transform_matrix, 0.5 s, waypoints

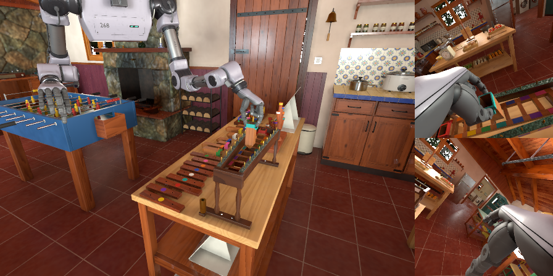R 329 -279 370, 50 -3 -87, 87 9 49, 96, tips 15 -12 123, 26 105 124, 5 106 125, -16 106 122, -40 102 103. L 565 341 295, 12 -14 -98, -77 -64 0, 17, tips 15 -25 124, 22 -69 126, 5 -44 65, -12 -42 58, -28 -39 53. Base. Camera 1176 -258 574, -78 50 -38, 54 84 -1
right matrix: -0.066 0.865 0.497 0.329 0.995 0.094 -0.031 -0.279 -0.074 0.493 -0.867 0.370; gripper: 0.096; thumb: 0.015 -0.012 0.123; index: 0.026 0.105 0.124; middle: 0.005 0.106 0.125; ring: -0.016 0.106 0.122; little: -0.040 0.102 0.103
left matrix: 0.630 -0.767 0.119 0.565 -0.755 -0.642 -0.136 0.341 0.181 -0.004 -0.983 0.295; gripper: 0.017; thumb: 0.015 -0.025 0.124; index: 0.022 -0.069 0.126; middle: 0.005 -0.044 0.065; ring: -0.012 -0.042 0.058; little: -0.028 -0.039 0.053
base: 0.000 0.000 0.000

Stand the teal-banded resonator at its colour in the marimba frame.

right matrix: -0.067 0.865 0.497 0.330 0.995 0.094 -0.031 -0.279 -0.073 0.493 -0.867 0.370
left matrix: 0.631 -0.766 0.122 0.564 -0.754 -0.643 -0.136 0.340 0.183 -0.006 -0.983 0.225; gripper: 0.001; thumb: 0.016 -0.033 0.123; index: 0.022 -0.062 0.124; middle: 0.005 -0.045 0.065; ring: -0.011 -0.041 0.059; little: -0.027 -0.039 0.053
